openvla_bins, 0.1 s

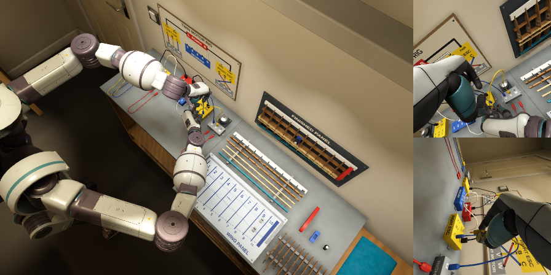R -45 -126 1508, 44 -36 82, -67 -75 3, 0, tips 21 44 153, 24 72 155, 9 55 79. L -30 -165 1353, 1 43 90, -71 63 -30, 6, tips 24 -39 133, 26 -78 135, 8 -54 93. Base. Camera 1421, -1 -43 -90

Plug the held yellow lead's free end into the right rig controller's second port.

125 126 131 125 133 139 0 128 128 128 128 128 128 128 128 128 117 123 125 128 134 140 13 128 128 128 128 128 128 128 128 128 128 128 128
